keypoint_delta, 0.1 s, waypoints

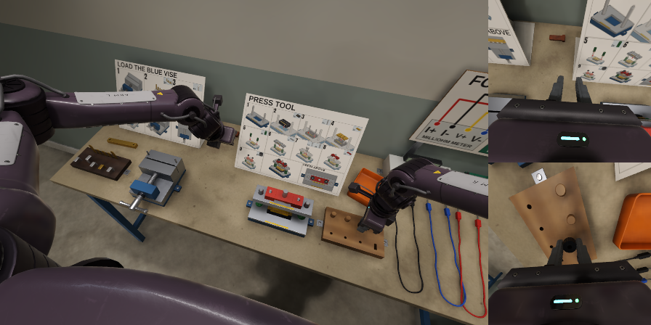R 385 710 285, 1 100 0, 55 0 83, 25. L -67 575 537, 17 84 52, 95 0 -32, 23. Base. Camera 1617, 0 80 60, 100 0 0

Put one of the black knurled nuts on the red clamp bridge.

R422421519516499519483500481 L500500499500500500500500500 B500501500
